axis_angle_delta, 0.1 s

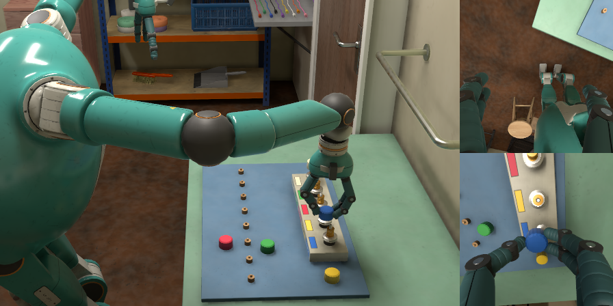R 562 -407 117, -1 1 -100, 93 -38 -1, 23, tips 0 -22 145, 12 18 146, -12 19 146. L 323 207 313, 0 0 -100, 0 -100 0, 126, tips 0 75 145, 12 -74 147, -12 -74 147. Base. Camera -6 -1393 880, 29 82 -49, 94 -33 0

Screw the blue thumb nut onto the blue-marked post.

right position: 0.4 -1.3 -0.2; rotation: -0.14 0.00 0.99 3.4; gripper: 0.9; thumb: 0.0 1.1 -0.4; index: 0.0 -1.0 -0.4; middle: 0.0 -0.7 -0.2
left position: 0.0 0.0 0.0
